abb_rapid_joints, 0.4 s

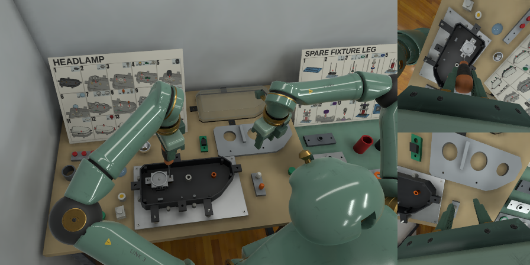R joints 135 29 -103 109 -98 101 -151, 478 -97 129, 1 0 -100, 27 -96 0, 44. L joints 139 44 -99 102 -107 122 113, 504 210 201, 0 1 -100, 99 11 0, 29. Torso joints 171. Base. Camera 89 314 902, 52 -24 -82, -37 -93 4
T_ROB_R: MoveAbsJ [134.8,29.3,-102.5,109.1,-98.3,101.0,-150.9], vmax, fine, tool0;
T_ROB_R: g_MoveTo 44.5;
T_ROB_L: MoveAbsJ [139.2,43.7,-98.8,102.4,-107.1,122.5,112.8], vmax, fine, tool0;
T_ROB_L: g_MoveTo 28.8;
Set_torso [171.4];
Set_base [0.0,0.0,0.0];

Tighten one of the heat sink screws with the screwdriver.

T_ROB_R: MoveAbsJ [134.8,29.3,-102.5,109.0,-98.3,101.1,-150.9], vmax, fine, tool0;
T_ROB_L: MoveAbsJ [141.0,43.5,-102.0,102.5,-104.3,119.4,61.0], vmax, fine, tool0;
T_ROB_L: g_MoveTo 0.1;
